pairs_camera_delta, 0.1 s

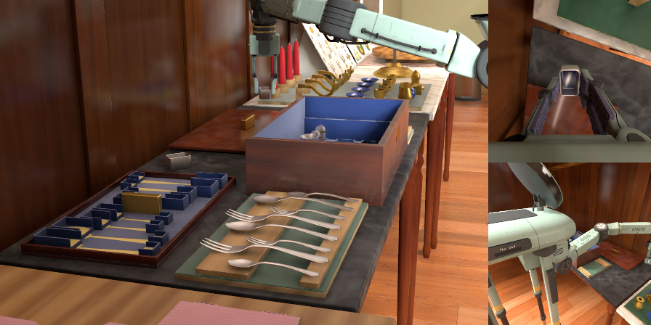R 59 -216 1974, 2 96 28, 100 -1 -4, 33. Base. Camera 1197, -2 -96 -28

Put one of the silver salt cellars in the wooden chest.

position x=+7 y=-47 z=-31 rotation rx=-0.1 ry=+0.5 rz=+0.1 grip=-6 | base forward=+0 left=+0 turn_left=+0.0
